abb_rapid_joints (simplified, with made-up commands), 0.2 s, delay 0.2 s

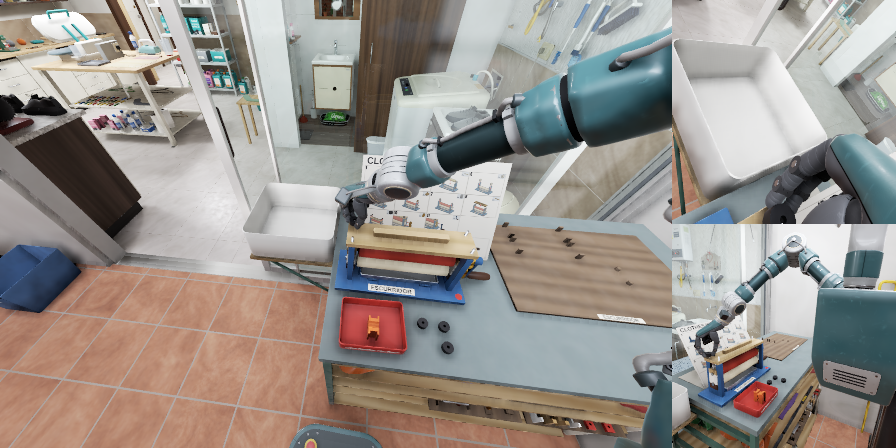R joints 130 14 -146 104 90 -15 54, 558 27 199, -1 1 -100, 81 59 -1, 17, tips 15 30 124, 24 60 125, 6 64 126, -10 43 56, -22 42 51. Torso joints 781. Base. Camera 134 11 624, 69 10 -72, 14 -99 0
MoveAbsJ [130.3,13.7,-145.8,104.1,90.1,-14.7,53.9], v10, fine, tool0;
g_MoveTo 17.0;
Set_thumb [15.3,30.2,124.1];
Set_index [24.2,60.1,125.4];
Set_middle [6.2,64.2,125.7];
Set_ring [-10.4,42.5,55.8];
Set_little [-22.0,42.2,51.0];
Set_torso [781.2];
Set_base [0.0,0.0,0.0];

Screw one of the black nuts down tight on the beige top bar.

MoveAbsJ [125.8,15.1,-135.5,107.1,70.7,-41.0,92.5], v300, fine, tool0;
g_MoveTo 2.2;
Set_thumb [14.3,41.3,121.0];
Set_index [22.4,53.5,122.8];
Set_middle [5.5,55.1,121.9];
Set_ring [-10.7,42.8,55.6];
Set_little [-21.4,41.4,51.6];
Set_base [-0.2,0.0,0.0];
